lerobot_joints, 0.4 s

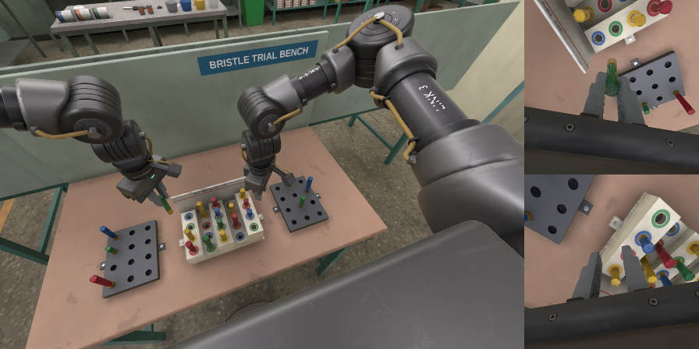R joints 100 19 -115 114 -66 -1 135, 453 -140 156, 1 1 -100, -75 67 0, 27. L joints 107 17 -116 107 -66 10 -131, 493 132 207, -1 0 -100, -77 64 1, 15. Torso joints 820. Base. Camera 121 -26 689, 58 -21 -79, -34 -94 0
{"right_j1.pos": 100.1, "right_j2.pos": 18.7, "right_j3.pos": -115.4, "right_j4.pos": 114.4, "right_j5.pos": -65.7, "right_j6.pos": -0.5, "right_j7.pos": 135.4, "right_grip.pos": 24, "left_j1.pos": 107.0, "left_j2.pos": 16.6, "left_j3.pos": -115.7, "left_j4.pos": 106.7, "left_j5.pos": -65.8, "left_j6.pos": 10.2, "left_j7.pos": -131.4, "left_grip.pos": 14, "t1.pos": 820.0, "forward.pos": 0.0, "left.pos": 0.0, "turn_left.pos": 0.0}

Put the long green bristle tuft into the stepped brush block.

{"right_j1.pos": 100.2, "right_j2.pos": 30.0, "right_j3.pos": -117.8, "right_j4.pos": 120.0, "right_j5.pos": -65.8, "right_j6.pos": -3.4, "right_j7.pos": 128.9, "right_grip.pos": 24, "left_j1.pos": 105.0, "left_j2.pos": 1.4, "left_j3.pos": -112.6, "left_j4.pos": 93.7, "left_j5.pos": -66.7, "left_j6.pos": 13.8, "left_j7.pos": -127.7, "left_grip.pos": 0, "t1.pos": 819.8, "forward.pos": 0.0, "left.pos": 0.0, "turn_left.pos": 0.0}
